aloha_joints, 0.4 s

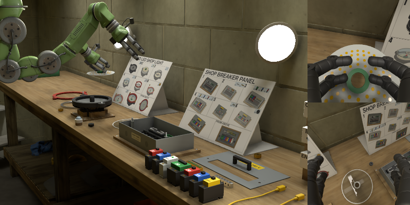R joints 13 -10 97 53 31 -120 140, 596 -356 336, 61 -33 -72, -47 -88 1, 126, tips 18 -74 147, 18 74 147, -18 74 147, -18 -74 147. L joints -1 -1 56 70 143 95 -109, 692 227 180, 71 13 -69, 18 -98 0, 24, tips 18 22 128, 18 -18 128, -18 -27 130, -18 26 130. Torso joints 699. Base. Camera -347 -2025 544, 51 83 -22, 85 -52 0
[-0.024, -0.012, 0.973, 1.229, 2.488, 1.659, -1.907, 0.19, 0.018, 0.022, 0.128, 0.018, -0.018, 0.128, -0.018, -0.027, 0.130, -0.018, 0.026, 0.130, 0.234, -0.169, 1.687, 0.930, 0.535, -2.092, 2.444, 1.00, 0.018, -0.074, 0.147, 0.018, 0.074, 0.147, -0.018, 0.074, 0.147, -0.018, -0.074, 0.147, 0.699, 0.000, 0.000, 0.000]

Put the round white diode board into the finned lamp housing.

[-0.019, -0.011, 0.973, 1.227, 2.496, 1.662, -1.910, 0.19, 0.018, 0.023, 0.129, 0.018, -0.018, 0.128, -0.018, -0.018, 0.127, -0.018, 0.017, 0.128, 0.228, -0.165, 1.685, 0.928, 0.529, -2.092, 2.446, 1.00, 0.018, -0.074, 0.147, 0.018, 0.074, 0.147, -0.018, 0.074, 0.147, -0.018, -0.074, 0.147, 0.699, -0.044, -0.081, 0.005]
